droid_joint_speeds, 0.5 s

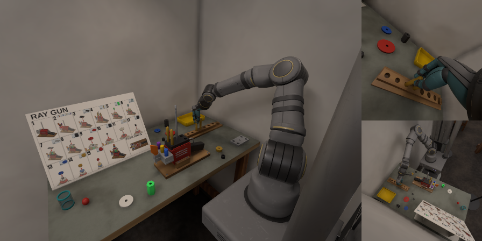R joints -112 -37 -115 105 -68 33 48, 545 -120 86, 0 0 -100, 96 -26 0, 3, tips 12 30 105, 21 45 106, 6 47 106. Torso joints 438. Base. Camera -79 437 507, 73 -52 -45, -59 -80 -3

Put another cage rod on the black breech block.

[0.08, 0.05, 0.14, -0.03, 0.12, 0.09, -0.11, 1.00, 0.000, 0.000, 0.000, -0.002, -0.002, -0.001, -0.001, -0.002, -0.001, 0.000, 0.000, 0.000, 0.000]
